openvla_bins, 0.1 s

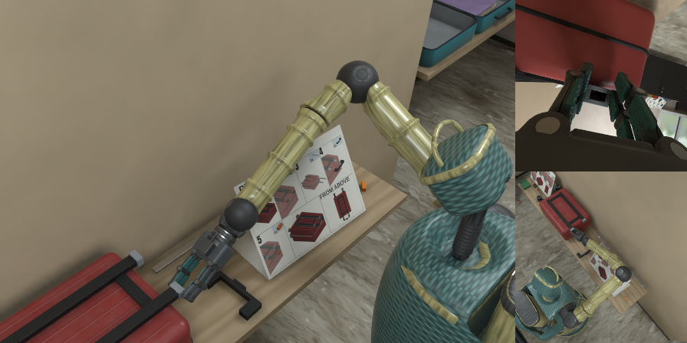R -181 288 1486, -60 78 -18, 73 46 -50, 35. Camera 1412, 1 -73 -68

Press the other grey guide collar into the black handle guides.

128 128 127 128 128 128 0
